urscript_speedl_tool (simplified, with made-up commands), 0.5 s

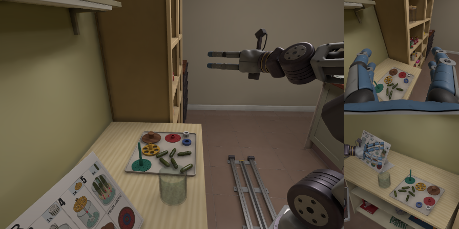R 193 126 717, -47 9 88, 88 9 46, 126, tips 18 -74 147, 18 74 147, -18 74 147, -18 -74 147. Base. Camera 626, -1 42 91, 100 3 0

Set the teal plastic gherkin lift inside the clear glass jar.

speedl(in_tool([-0.096, 0.007, 0.010, 0.00, 0.00, 0.00]), a=5)
rq_move(0)
set_thumb([0.000, 0.000, 0.000])
set_index([0.000, 0.000, 0.000])
set_middle([0.000, 0.000, 0.000])
set_ring([0.000, 0.000, 0.000])
set_base([0.000, 0.000, 0.000])
